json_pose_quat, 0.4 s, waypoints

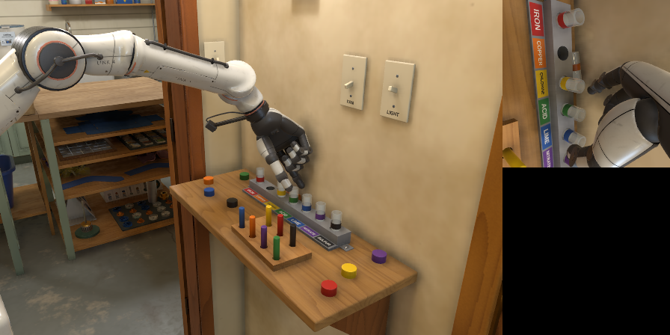R 849 -86 95, -2 -64 -77, 86 38 -33, 56, tips 22 31 177, 31 155 174, 9 62 105, -14 57 94, -30 55 85. Camera 161 -786 528, 58 73 -37, 78 -62 -1
{"arm": {"position": [0.849, -0.086, 0.095], "rotation": [0.160, 0.471, 0.815, -0.298], "gripper": 0.056, "thumb": [0.022, 0.031, 0.177], "index": [0.031, 0.155, 0.174], "middle": [0.009, 0.062, 0.105], "ring": [-0.014, 0.057, 0.094], "little": [-0.030, 0.055, 0.085]}}

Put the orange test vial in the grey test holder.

{"arm": {"position": [0.849, -0.086, 0.085], "gripper": 0.057, "thumb": [0.022, 0.030, 0.177], "index": [0.031, 0.158, 0.173]}}
